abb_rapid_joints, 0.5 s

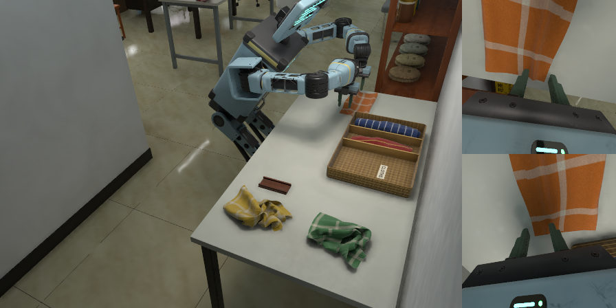R joints 132 11 -97 95 97 -84 -7, 479 16 838, 1 0 -100, 100 0 1, 40. L joints 132 48 -97 111 94 -87 -27, 492 219 840, 1 0 -100, -100 1 -1, 40. Torso joints 299. Base. Camera 811 -1714 1825, -41 69 -60, 88 47 -7
T_ROB_R: MoveAbsJ [131.9,10.8,-97.2,94.7,97.1,-83.6,-7.1], vmax, fine, tool0;
T_ROB_R: g_MoveTo 39.7;
T_ROB_L: MoveAbsJ [131.6,47.9,-97.1,111.3,94.1,-86.7,-27.3], vmax, fine, tool0;
T_ROB_L: g_MoveTo 40.3;
Set_torso [299.3];
Set_base [0.0,0.0,0.0];

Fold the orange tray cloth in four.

T_ROB_R: MoveAbsJ [132.4,10.7,-96.7,94.2,97.7,-84.2,0.0], vmax, fine, tool0;
T_ROB_L: MoveAbsJ [132.5,48.2,-96.3,111.8,95.2,-87.9,-27.2], vmax, fine, tool0;
Set_base [0.0,0.1,0.0];
